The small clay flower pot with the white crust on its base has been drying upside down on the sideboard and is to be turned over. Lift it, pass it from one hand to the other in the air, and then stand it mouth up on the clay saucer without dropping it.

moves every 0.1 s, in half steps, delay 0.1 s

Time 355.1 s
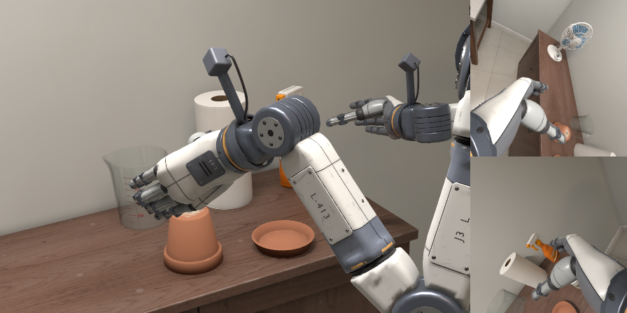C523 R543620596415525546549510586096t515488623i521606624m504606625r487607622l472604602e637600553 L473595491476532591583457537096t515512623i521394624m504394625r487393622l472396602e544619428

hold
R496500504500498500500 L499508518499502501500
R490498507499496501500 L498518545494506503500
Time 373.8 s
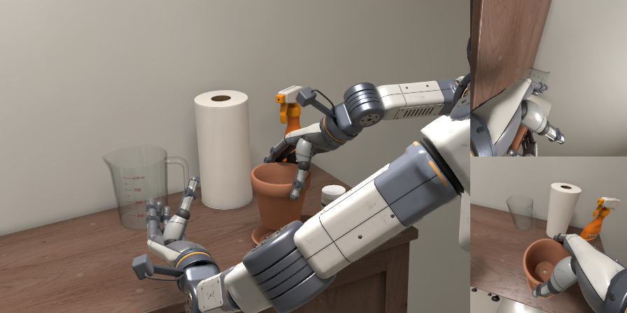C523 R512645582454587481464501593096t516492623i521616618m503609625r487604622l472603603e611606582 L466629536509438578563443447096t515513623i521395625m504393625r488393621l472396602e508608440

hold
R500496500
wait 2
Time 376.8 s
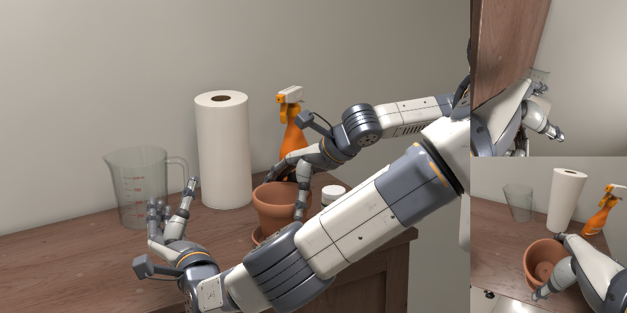C523 R512656582457588482464502593096t515486622i522620615m503613623r488608621l472606601e610610580 L466629536509438578563443447096t515510624i521398625m504397625r488396622l472398603e507608440

R503496500t500486490i500504496m500507493r500513491l499507493
R509482503t498496496i500501500m500501499
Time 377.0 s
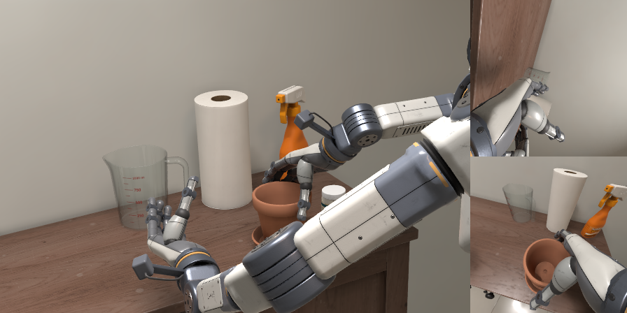C523 R512656582456588482464501593096t516471615i521629607m504625613r488619613l470620590e610610580 L466629536509438578563443447096t515510624i521398625m504397625r488396622l472398603e507608440

R518464507t498503502i500497504m500499502
R530448512499500499500t500503502i500494506
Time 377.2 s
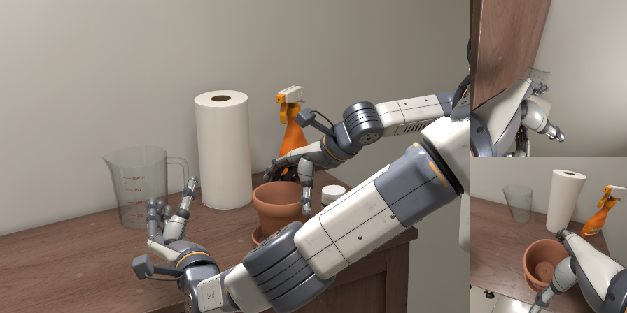C523 R513654583456588482464501593096t515466610i521630606m504627611r488624610l471619590e611608581 L466629536509438578563443447096t515510624i521398625m504397625r488396622l472398603e507608440

R540440517
R543442517i500497502
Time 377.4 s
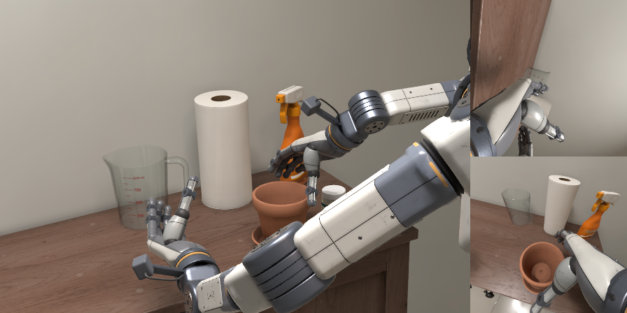C523 R516648584456588482464502593096t514468611i521628609m504626612r488625609l471619591e614603583 L466629536509438578563443447096t515510624i521398625m504397625r488396622l472398603e507608440

R540446514e545454500
R541450515e552506470
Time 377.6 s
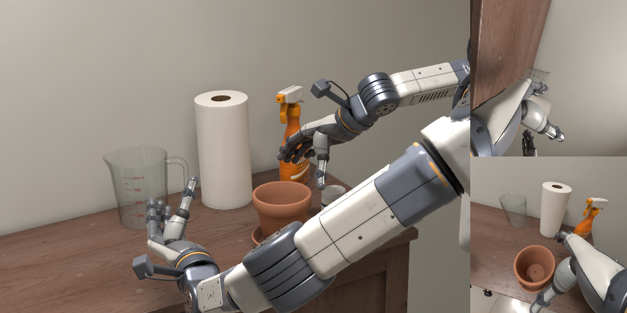C523 R521642586456588482465502593096t515468611i521625611m504626612r488626609l471619591e618593586 L466629536509438578563443447096t515510624i521398625m504397625r488396622l472398603e507608440

R548450522e558524456
R551450525
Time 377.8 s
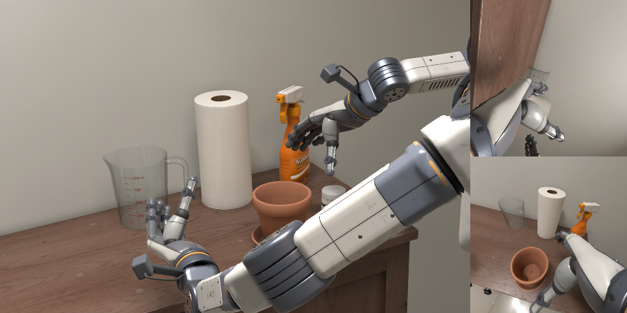C523 R526636588456588481464502593096t515469612i521625611m504626612r488626609l471619591e624593583 L466629536509438578563443447096t515510624i521398625m504397625r488396622l472398603e508608440

R547456524
R535470518503500500500
